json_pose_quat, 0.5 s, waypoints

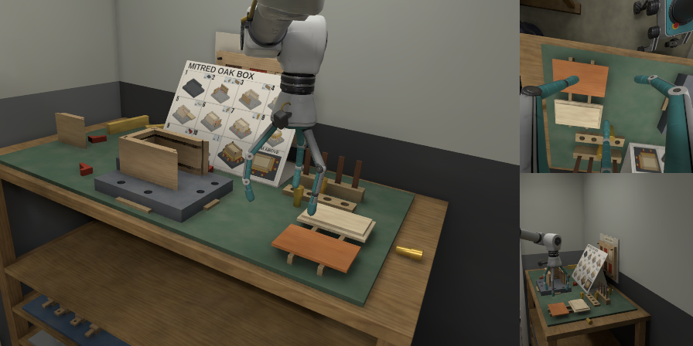R 276 -594 118, 0 -1 -100, 67 74 -1, 121, tips 0 -67 200, 59 34 199, -58 33 200. Base. Camera -430 -625 456, 92 11 -39, 15 -99 8
{"arm": {"position": [0.276, -0.594, 0.118], "rotation": [0.000, 0.359, 0.933, -0.006], "gripper": 0.121, "thumb": [0.000, -0.067, 0.200], "index": [0.059, 0.034, 0.199], "middle": [-0.058, 0.033, 0.200]}, "base": [0.000, 0.000, 0.000]}

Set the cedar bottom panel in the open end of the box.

{"arm": {"position": [0.231, -0.699, 0.083], "rotation": [-0.003, 0.182, 0.983, -0.010], "gripper": 0.122, "index": [0.058, 0.034, 0.199], "middle": [-0.058, 0.034, 0.200]}}
